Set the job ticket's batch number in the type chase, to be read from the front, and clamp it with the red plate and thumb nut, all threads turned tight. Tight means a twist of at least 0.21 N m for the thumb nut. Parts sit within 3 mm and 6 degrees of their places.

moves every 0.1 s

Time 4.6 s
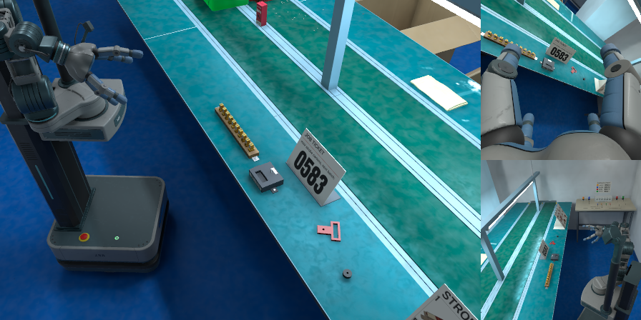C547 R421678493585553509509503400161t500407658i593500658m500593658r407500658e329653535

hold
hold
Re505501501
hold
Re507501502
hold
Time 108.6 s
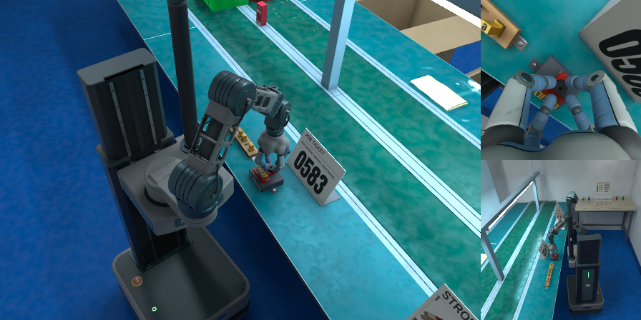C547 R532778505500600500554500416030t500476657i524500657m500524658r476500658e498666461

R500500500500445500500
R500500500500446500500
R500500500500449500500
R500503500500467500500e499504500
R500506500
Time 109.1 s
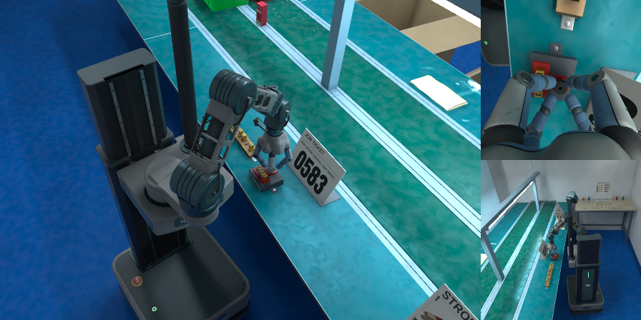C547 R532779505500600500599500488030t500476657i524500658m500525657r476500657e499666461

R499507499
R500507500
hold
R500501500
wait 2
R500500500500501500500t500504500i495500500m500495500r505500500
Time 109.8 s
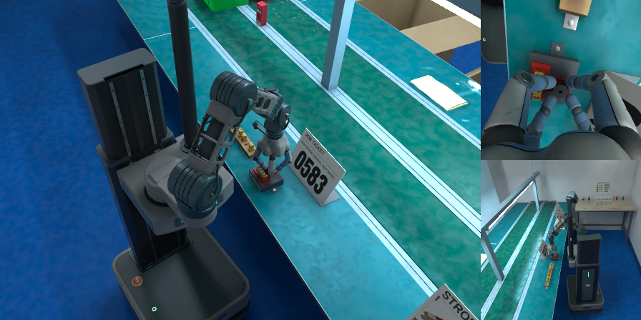C547 R532781505500600500599500489030t500476657i524500658m500525657r476500657e499667462

R500500500500506500500
R500500500500520500500t500504500i494500500m500495500r505500500
R500500500500534500500t500500499i498500499m500499499r501500499
R500500500500541500500t500505498i491500496m500492497r508500496
R500500500500540500500t500509496i485500492m500486493r515500492
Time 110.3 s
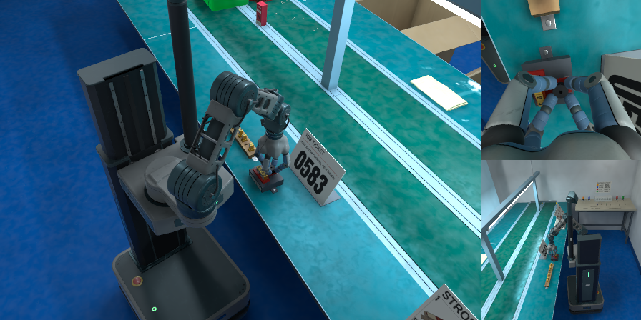C547 R532781505500600500586500449024t500478657i521500658m500521657r478500658e499668462

R500500500500526500500t500512495i482500490m500482491r519500490
hold
Ri483500491
hold
R500499500500500500500t500508496i487500494m500487494r514500493
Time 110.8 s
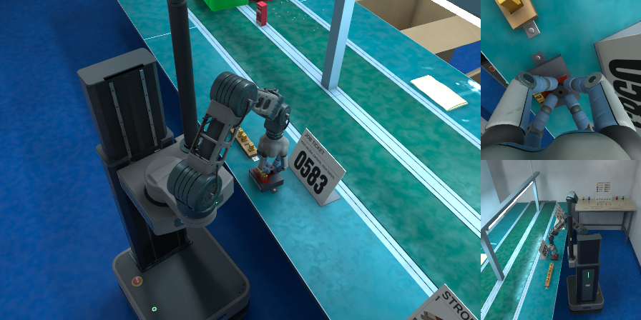C547 R532781505500600500573500431022t500479657i520500657m500520657r479500657e499668462

R500495500500495500500t500503499i496500498m500496498r505500498
R500492500500486500500t500499500i501500500m500501500r499500500
R500492500500469499500t500498500i502500500m500503500r497500500
R500496500500456499500m500502500
R499504500500461500500i503500500m500503500r498500500
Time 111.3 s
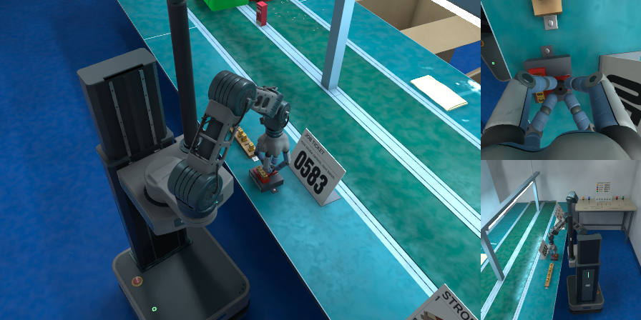C547 R532779505501600500594499467026t500477657i522500657m500522657r476500657e499666462

R500507500500474501500t500499500
R500505499500487500500t500499500i502500500
hold
hold
hold
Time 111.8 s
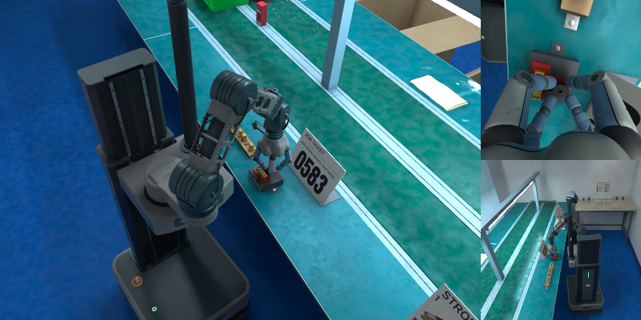C547 R532781505500600500600500491029t500476657i524500657m500524657r476500657e500667463

R500500500500502500500t500504500i495500500m500496500r505500500
R500500500500507500500
R500500500500525500500m500496500r505500500
R500500500500540500500t500498500i501500500m500498500r500500499
R500500500500530500500t500504498i492500496m500494497r508500496
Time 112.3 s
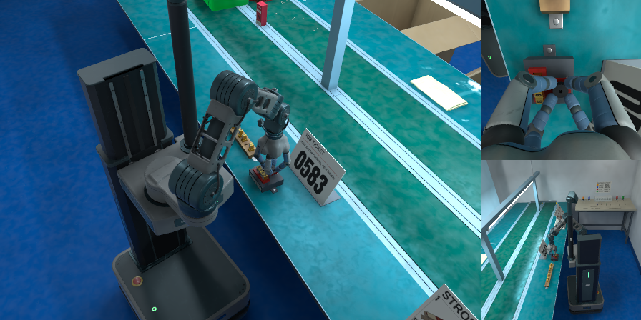C547 R532781505500600500591500459025t500478658i522500658m500522658r478500658e499667463

R500500500500512500500t500509496i486500493m500487494r515500493
Rt500511495i484500492m500486493r517500492
Rt500508497i487500494m500489495r513500494
R500500500500501500500t500509496i485500493m500487494r515500493
R500499500500510500500t500510495i483500491m500485492r517500491
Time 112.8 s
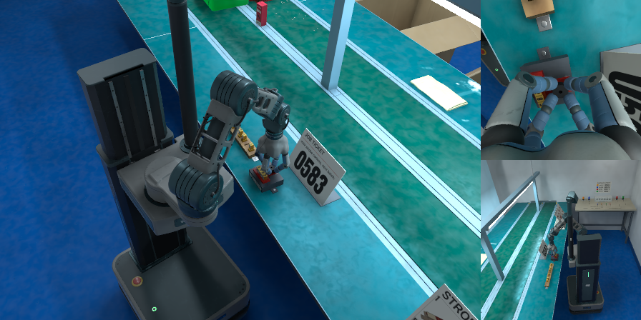C547 R532781505500600500586500449022t500479657i520500657m500520657r479500657e500667463

R500499500500519500500t500511495m500484492r518500491
R500499500500515500500
hold
hold
R500494500t500508497i487500494m500488494r514500494
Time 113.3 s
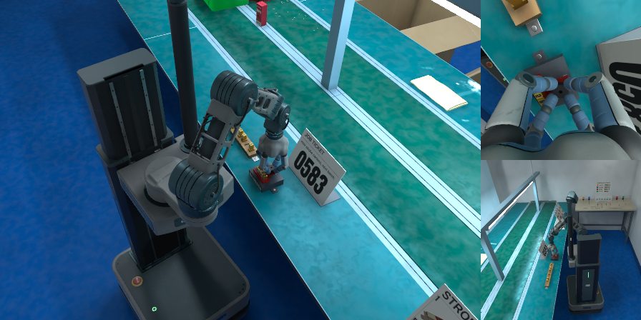C547 R532781505500600500576500435022t500479657i520500657m500520657r479500657e500667463

R500489500t500503499i495500498m500496498r505500498
R500482500t500499500i501500500m500501500r499500500
R500476500501501499500t500497500i503500500m500504500r497500500
R500475500501498494500t500486501i515500501m500515501r485500501
R500472500502495489500t500479501i523500501m500523501r477500501
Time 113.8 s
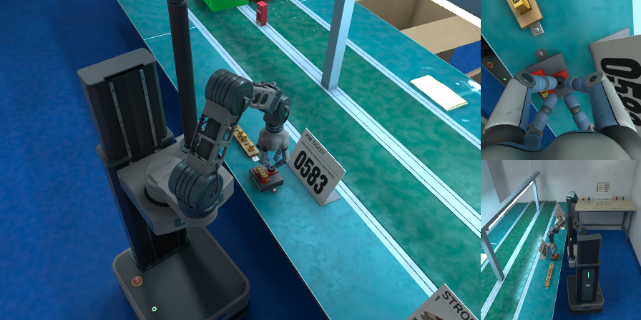C547 R533772505504600501577498436029t500475657i523500657m500523657r476500657e495663458

R500470501503493486500r481500500
R502471502503493485500t500489500i513500500
R505471503503493485500
R506471503503493485500m500502500r498500500
R507472503504492486500i501500500
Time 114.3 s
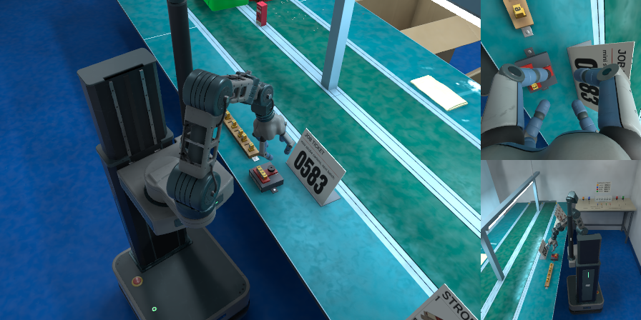C547 R535756506530595509581480445066t500457657i542500657m500542657r458500657e483656448

R509473505504492486500
R511474506505493486500
R511475506505493486500
R512476505506493486500
R511479505506494488500
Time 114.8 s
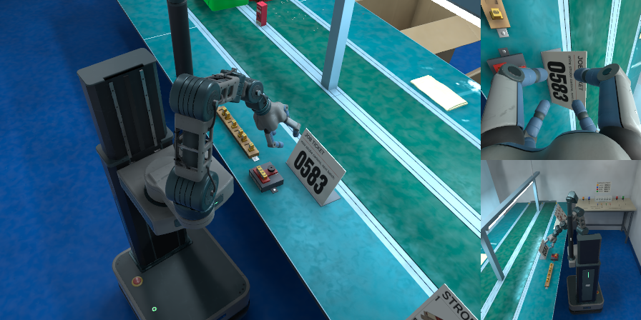C547 R541742509550583524581464454067t500457657i543500657m500543657r457500658e477654440

R508487504504496493500
R503495502501499497500
hold
hold
hold
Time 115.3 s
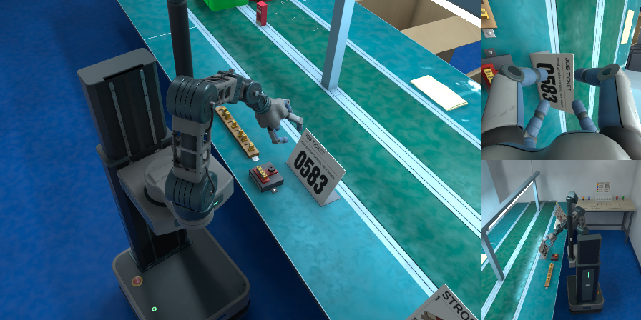C547 R543738510555579528580460455067t500457657i543500657m500543657r457500658e476653438

hold
R500501500
hold
R500501500
hold
hold
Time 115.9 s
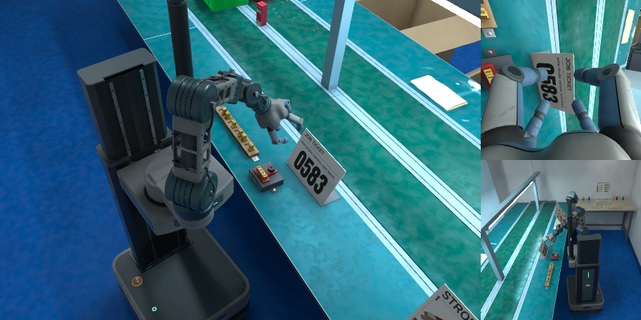C547 R543739510555579528580460455067t500457657i543500657m500543657r457500658e476653439

hold
hold
hold
hold
hold
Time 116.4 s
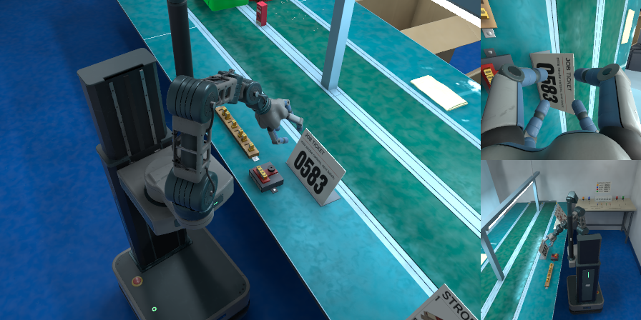C547 R543739510555579528580460455067t500457657i543500657m500543657r457500658e476653439

done
